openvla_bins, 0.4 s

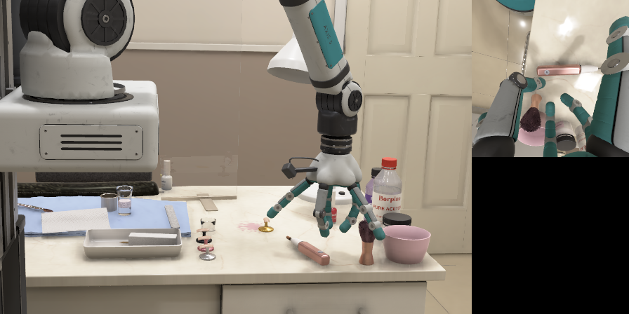R 185 135 1451, -3 98 21, 52 -16 84, 38, tips 0 -27 146, 113 -36 129, 16 22 146, -16 22 146, -113 -36 129. Camera 504, 3 -98 -21

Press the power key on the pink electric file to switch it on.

124 143 136 128 128 128 62 128 128 128 128 128 128 128 128 128 128 128 128 128 128 128
